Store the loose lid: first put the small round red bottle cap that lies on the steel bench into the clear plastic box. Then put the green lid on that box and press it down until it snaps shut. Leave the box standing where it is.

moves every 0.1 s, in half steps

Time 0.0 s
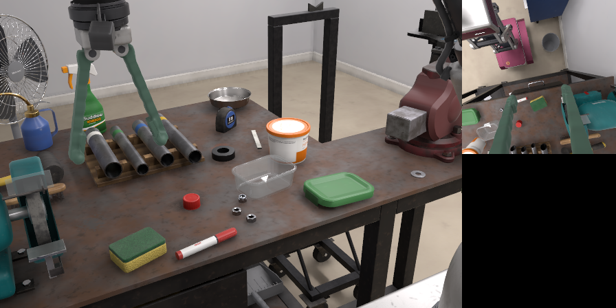C526 R459569397499600500410499456096e533473354

R504500498500500500472
R505512517
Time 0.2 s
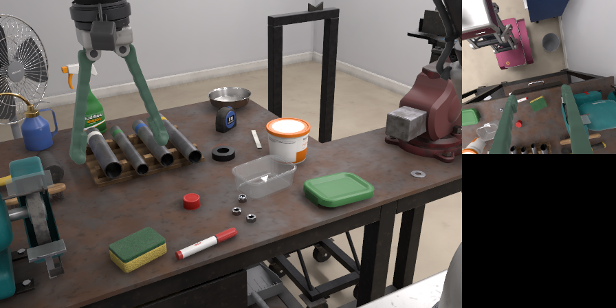C526 R459569398499600500410499456090e533473354

R508532549503498501500
R511550576503496503500
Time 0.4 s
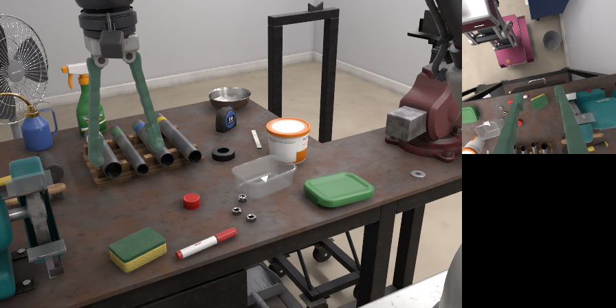C526 R460574405498600501411499455068e531474356

R514558588505494502500
R516562591505496502500
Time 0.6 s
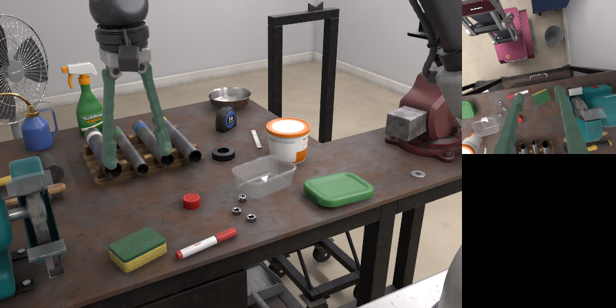C526 R461580415498600502412499453068e528476360

R515560589505496502500
R515560589506494504500
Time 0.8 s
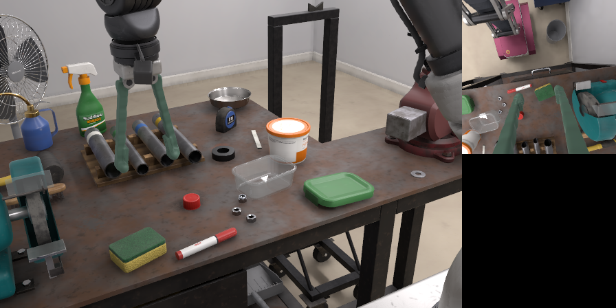C526 R462587425497600504413499451068e525480365

R515558589
R515558589505496502500
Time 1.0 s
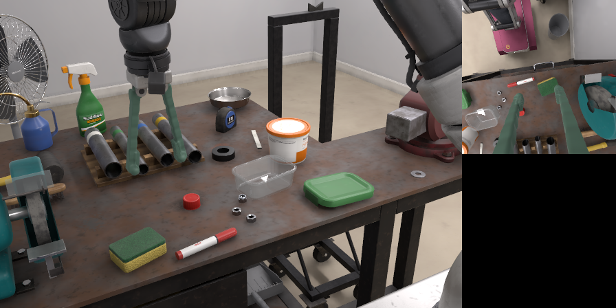C526 R464594436496600505413499450068e522483372

R512560588506494504500
R513560590506494504500
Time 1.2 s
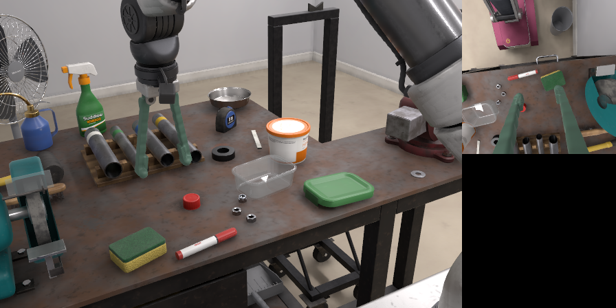C526 R465601446495600506415499448068e519487378

R516558591506496504500
R513558590506496504500
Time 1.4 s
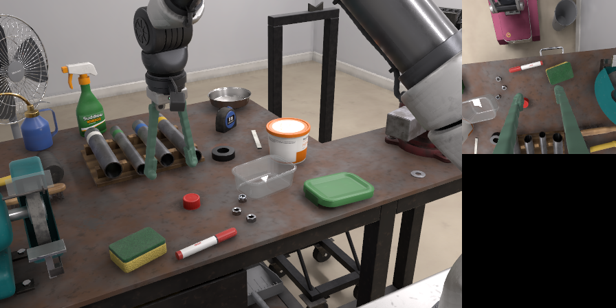C526 R466606453494600507415499447068e517492386

R513560590506496504500
R513560590505496502500
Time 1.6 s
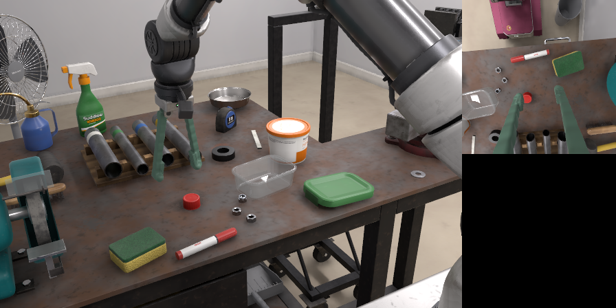C526 R467613464493599509416499446068e516498393

R515558589505496502500
R515556585506496504500
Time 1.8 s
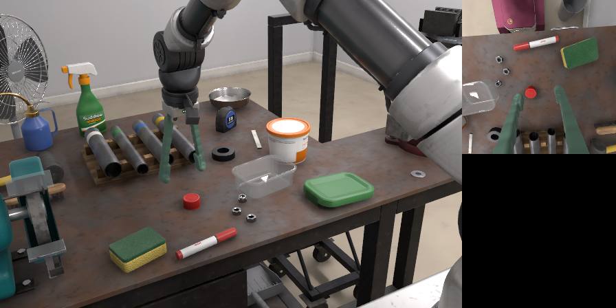C526 R469619474493599510417500444068e515505401

R513550575506496504500
R508534549
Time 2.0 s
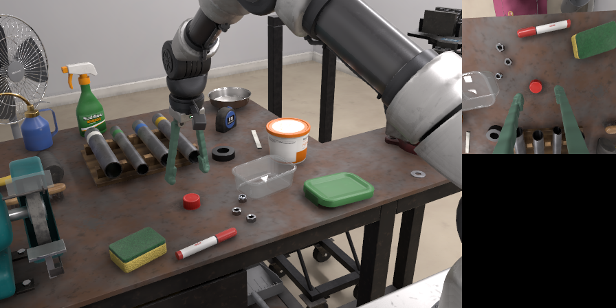C526 R471626485492599512418500443068e516512408

R504512518503498501500
R502498499
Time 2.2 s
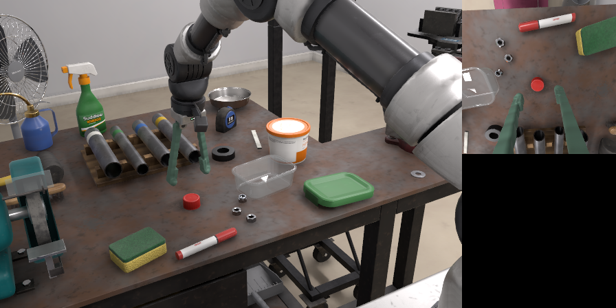C526 R470627486492599512418500443068e516515410

hold
hold
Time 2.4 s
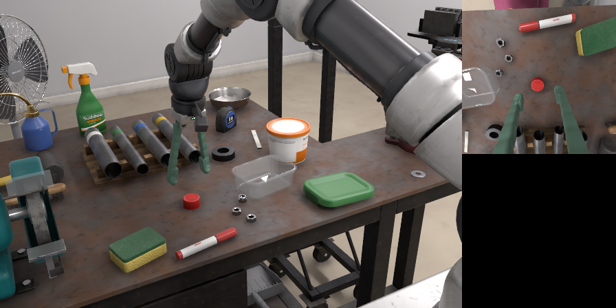C526 R471627486491599512418500442068e516514410

hold
hold
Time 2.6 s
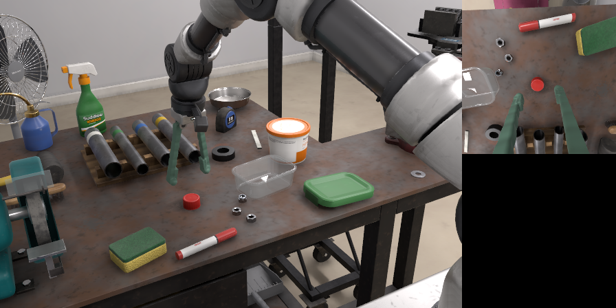C526 R470627486491599512418500442068e516514409

hold
R502496495
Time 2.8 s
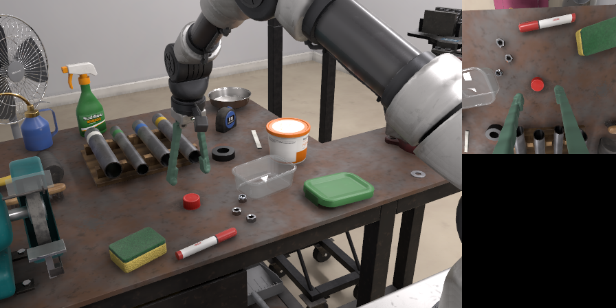C526 R471627486491599512418500442068e516514409

R502496495
R502496495
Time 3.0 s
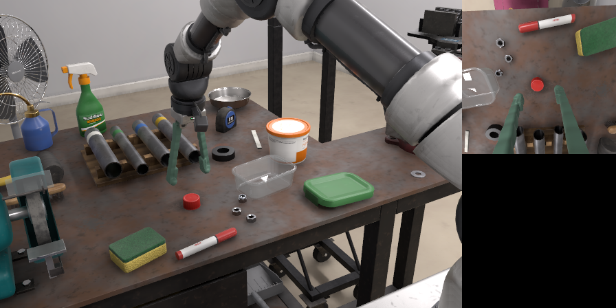C526 R470627485491599512418500442068e516514409

hold
hold
R502526499
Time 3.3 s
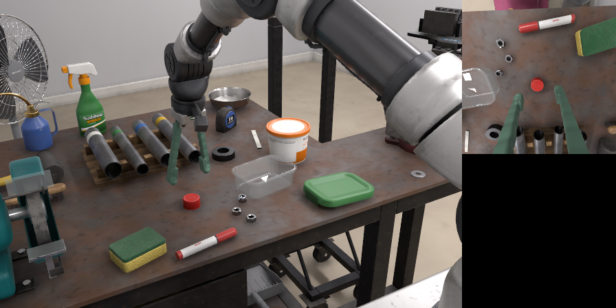C526 R471627485491599512418500442068e516514409

R503556503
R504570505
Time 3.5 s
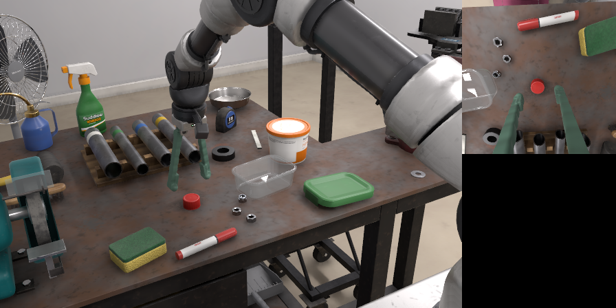C526 R471630486491599512418500442068e515517411

R503562503
R502546499
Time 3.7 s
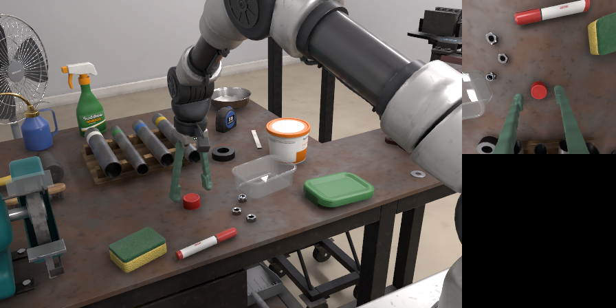C526 R471640487492599512418500442068e514522413

R501530497
R501516497
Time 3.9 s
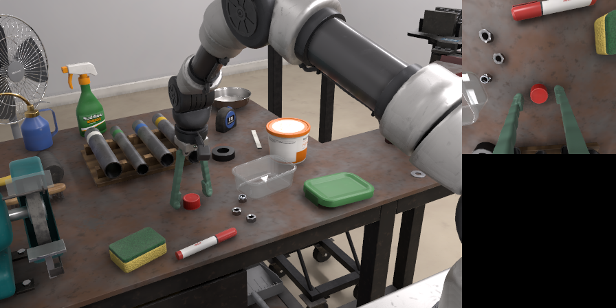C526 R471644487491599512418500442068e513524414

hold
hold
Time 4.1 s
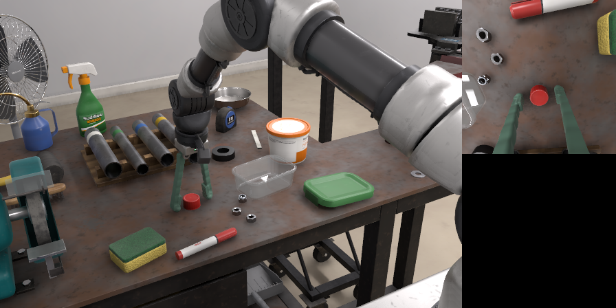C526 R471645487491599512418500442068e513525415

hold
R503496497501500502466
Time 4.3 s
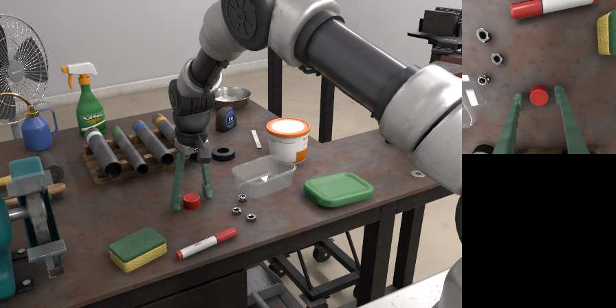C526 R471644487491599512418500442068e513525415

hold
hold
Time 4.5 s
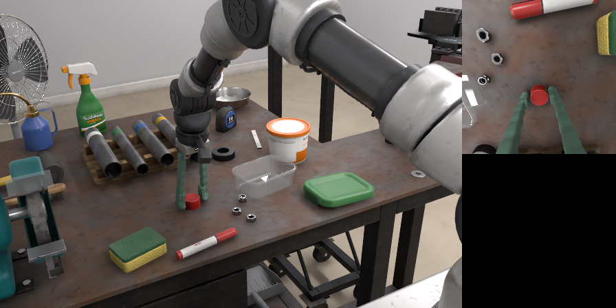C526 R471644487491599513418500442041e514524415

R501498497
hold
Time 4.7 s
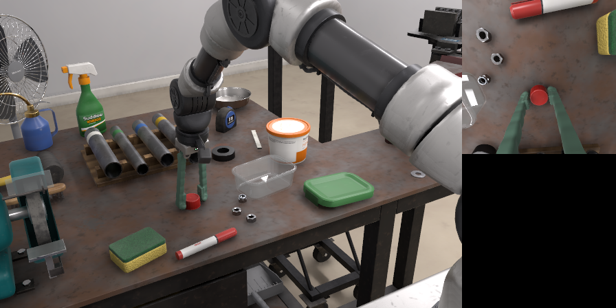C526 R471644487491599512418500442038e514524415

hold
R503480497e489534509
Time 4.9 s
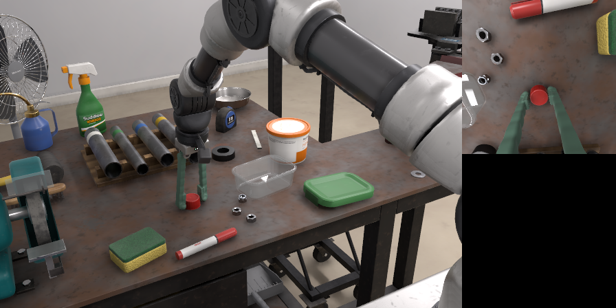C526 R471644487491599512418500442038e514525415

R503448497e492514501
R513426501e507498506
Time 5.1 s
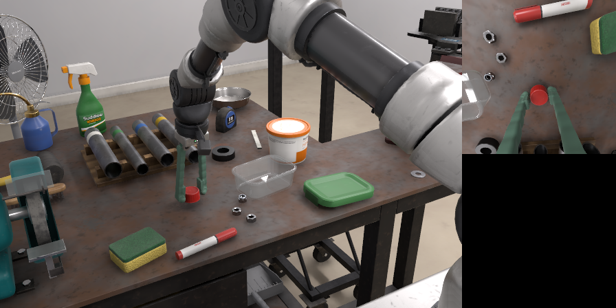C526 R471640487490599513418499442038e513522413

R537422510e522494515
R562442523499502498500e532504528
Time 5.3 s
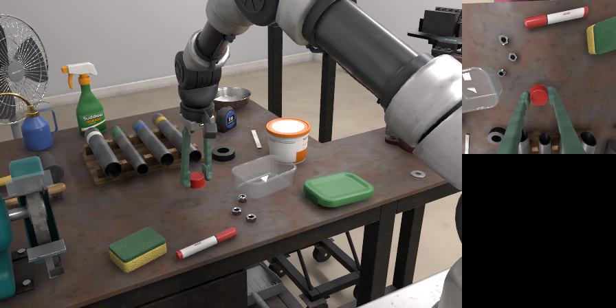C526 R476630489491599513418500443038e516516412

R579468531
R587488534500502500500
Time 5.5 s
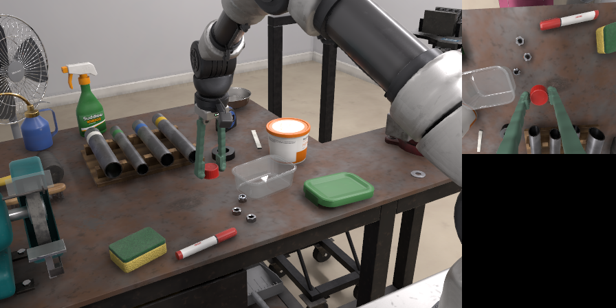C526 R482628492491599513418500443038e521513413

R592496536
R592498536
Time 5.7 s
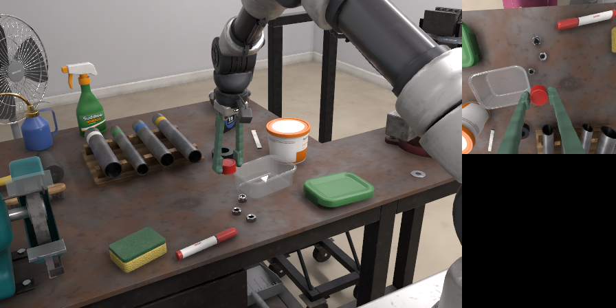C526 R494627497491599513418500443038e527512416

R591498534
R586498532
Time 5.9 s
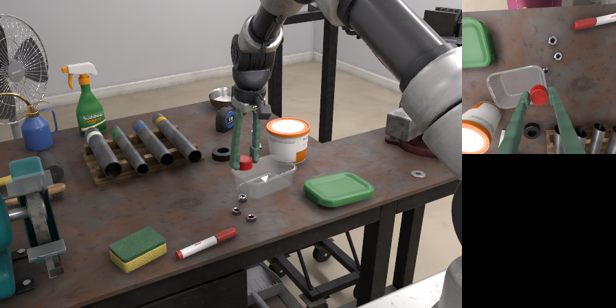C526 R504627501491599513418500443038e533511419

R578498529500502500500
R555498522
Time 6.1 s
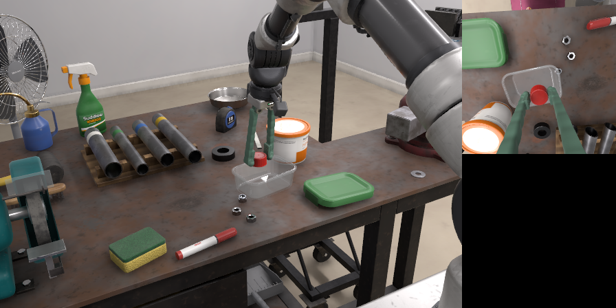C526 R510627504491599513417500444038e537511422

R526498508
R505498498
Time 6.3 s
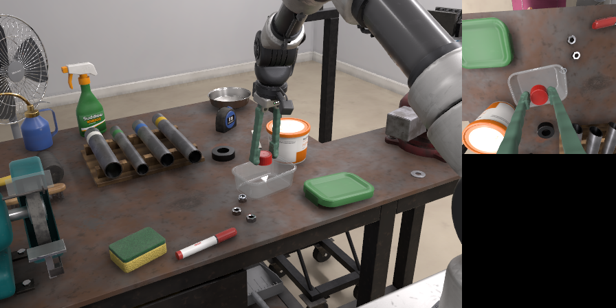C526 R513627506491599513417500444038e539512423

hold
hold
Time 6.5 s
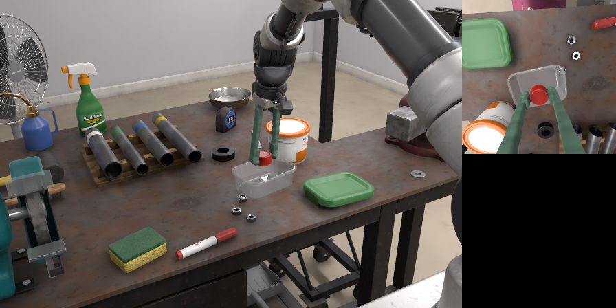C526 R513627505492599513417500444038e539512423

hold
hold
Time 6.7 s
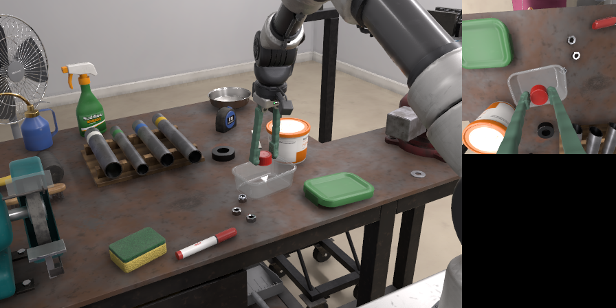C526 R513627505492599513417500444038e539512423

R501528497
R501556497
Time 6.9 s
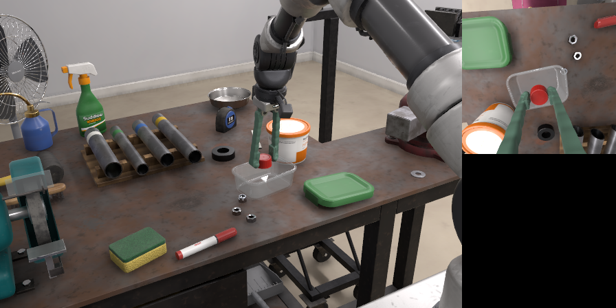C526 R513631505492599513417500444038e539513423

R502566499
R502554499
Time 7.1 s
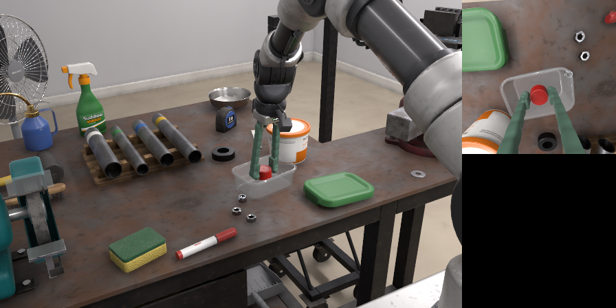C526 R513639506492599512417500444038e538517426

R503536497
R502524495
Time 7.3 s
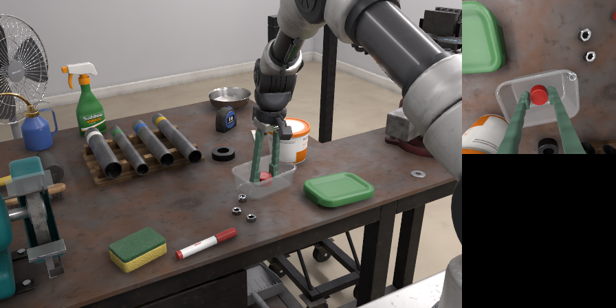C526 R513642506492599513417500444038e538520427

R501512497
R501502497
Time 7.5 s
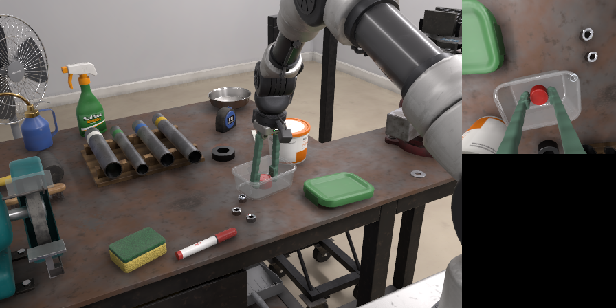C526 R513643506491599513417500444038e538521428

hold
hold
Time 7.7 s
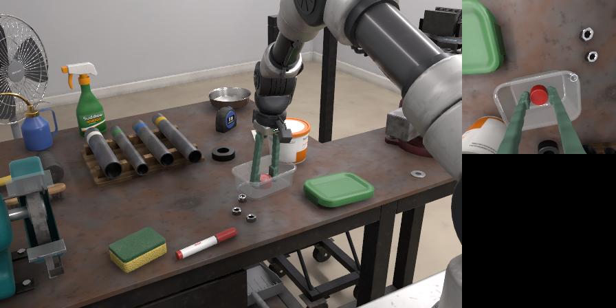C526 R513643506491599513417500444038e538521428

hold
R503500497500500500512
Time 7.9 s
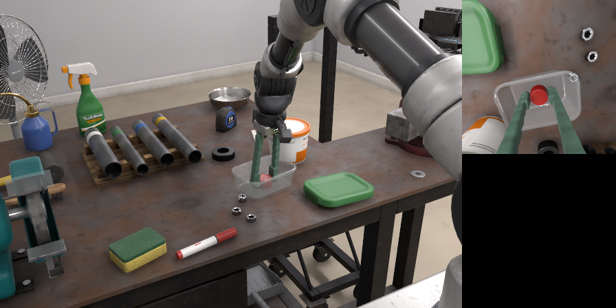C526 R513643506491599513417500444038e538521428

hold
hold
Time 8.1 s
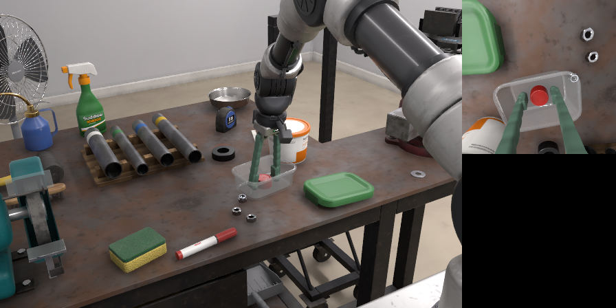C526 R513644506492599513417500444050e538521428

R501496497
R501490497
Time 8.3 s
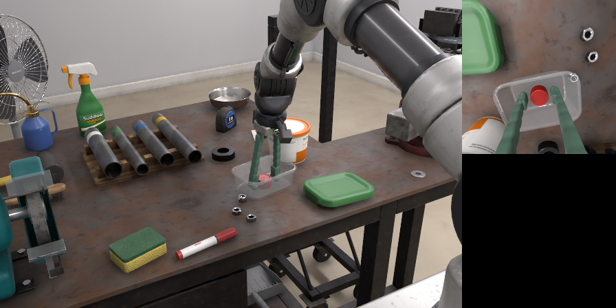C526 R513643506492599513417500444050e538521428

R501462497501502502500
R501432497502506505500
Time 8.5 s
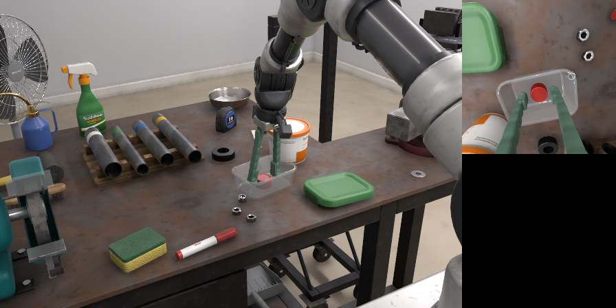C526 R513638506491599513416500445050e538519427

R502424499505516511500
R504438500507524516500
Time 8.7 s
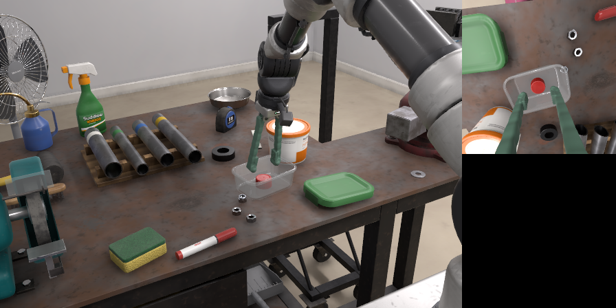C526 R513632506488598515414498449050e540513424

R514456498507530521500
R527472492508530523500
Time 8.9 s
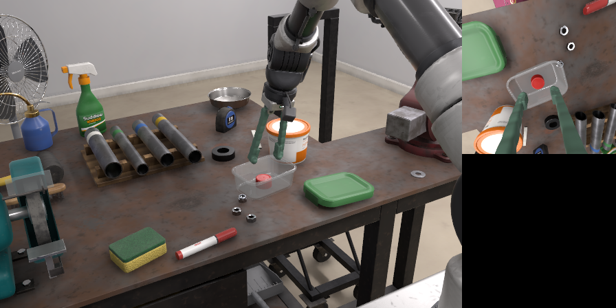C526 R514627506483597520409492459050e544508422

R541484489510530522500
R548492485508530523500
